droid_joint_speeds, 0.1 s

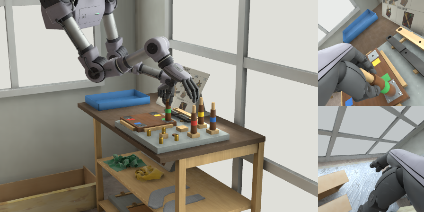R joints 22 -10 96 -10 -81 -1, 586 -210 1235, 0 0 -100, 100 0 0, 96, tips 15 -12 123, 26 105 124, 5 106 125, -16 106 122, -40 102 103. L joints -3 18 77 -8 -101 135, 277 497 1008, 0 0 -100, 74 -67 0, 23, tips 15 -27 125, 22 -65 126, 5 -64 126, -11 -40 66, -27 -37 59. Torso joints 791. Base. Camera 1164 -1990 1716, -34 90 -27, 94 35 0

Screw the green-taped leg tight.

[0.00, 0.00, 0.00, 0.00, 0.00, 0.00, 0.00, 0.000, 0.000, 0.000, 0.000, 0.000, 0.000, 0.000, 0.000, 0.000, 0.000, 0.000, 0.000, 0.000, 0.000, 0.000, -0.23, -0.04, 0.22, -0.32, 0.34, -0.60, 0.94, 0.011, -0.089, -0.042, -0.001, 0.036, -0.021, 0.000, 0.036, -0.021, 0.000, 0.000, 0.000, 0.000, 0.000, 0.000, 0.000, 0.000, 0.000, 0.00]
